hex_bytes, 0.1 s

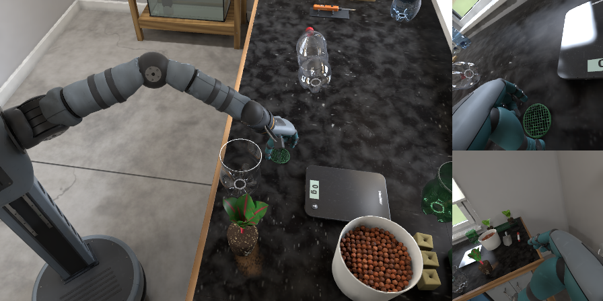R -439 492 146, 63 54 56, 71 -9 -70, 96, tips 15 -12 123, 21 106 124, 4 106 125, -13 107 122, -28 104 102. L 149 823 668, 0 100 0, -87 0 -49, 49, tips 15 -3 125, 15 -90 125, 6 -43 74, -10 -40 66, -21 -39 60. Camera 849, -1 78 63, 100 2 0

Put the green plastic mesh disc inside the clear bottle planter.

8008008008008008000008008008008008008008008008008008008008008008007FD7FB8358008008007D1800800800800800800800800800800800800800800800
